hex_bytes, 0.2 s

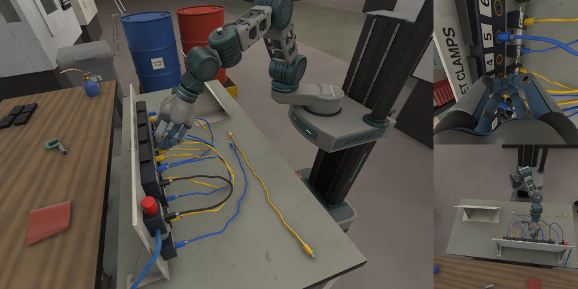R -191 409 506, -54 82 -18, 78 41 -48, 0, tips 0 -4 157, 14 0 160, 0 13 160, -11 0 158. Base. Camera 632, -4 65 76, 100 6 0

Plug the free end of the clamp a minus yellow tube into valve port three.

800800800800800800FFF800800800800800800800800800800800800800800800
